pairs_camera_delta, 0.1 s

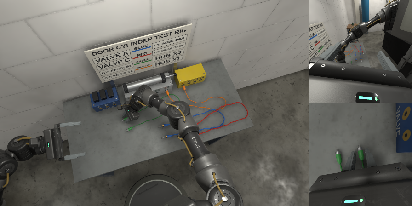R -178 95 1221, -46 53 71, -47 -83 32, 28. L -289 139 774, 98 -14 15, 15 99 -5, 110. Base. Camera 2052, -1 -35 -94

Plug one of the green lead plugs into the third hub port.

R: position x=+0 y=+0 z=-1 grip=-28 | L: position x=+0 y=+0 z=+0
